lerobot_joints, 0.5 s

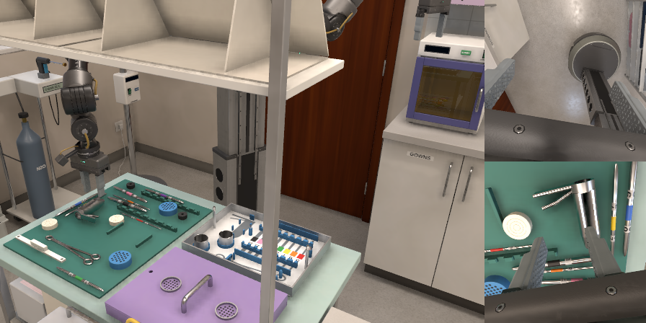R joints 74 116 -117 104 -49 -2 -44, 97 -675 98, 0 0 -100, -87 -50 0, 45. L joints -12 140 26 114 -72 46 139, 399 411 511, 0 0 -100, 0 -100 0, 110. Torso joints 929. Base. Camera 1314 -957 760, -75 50 -43, 55 83 1
{"right_j1.pos": 74.4, "right_j2.pos": 115.5, "right_j3.pos": -116.7, "right_j4.pos": 104.1, "right_j5.pos": -49.0, "right_j6.pos": -2.4, "right_j7.pos": -43.8, "right_grip.pos": 41, "left_j1.pos": -11.6, "left_j2.pos": 139.7, "left_j3.pos": 26.3, "left_j4.pos": 114.2, "left_j5.pos": -71.9, "left_j6.pos": 46.3, "left_j7.pos": 139.4, "left_grip.pos": 100, "t1.pos": 929.1, "forward.pos": 0.0, "left.pos": 0.0, "turn_left.pos": 0.0}

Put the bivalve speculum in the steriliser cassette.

{"right_j1.pos": 73.4, "right_j2.pos": 117.6, "right_j3.pos": -117.9, "right_j4.pos": 99.9, "right_j5.pos": -46.8, "right_j6.pos": 0.7, "right_j7.pos": -49.4, "right_grip.pos": 41, "left_j1.pos": -11.5, "left_j2.pos": 139.9, "left_j3.pos": 26.3, "left_j4.pos": 114.0, "left_j5.pos": -72.0, "left_j6.pos": 46.5, "left_j7.pos": 139.1, "left_grip.pos": 100, "t1.pos": 927.5, "forward.pos": 0.1, "left.pos": 0.0, "turn_left.pos": 0.0}
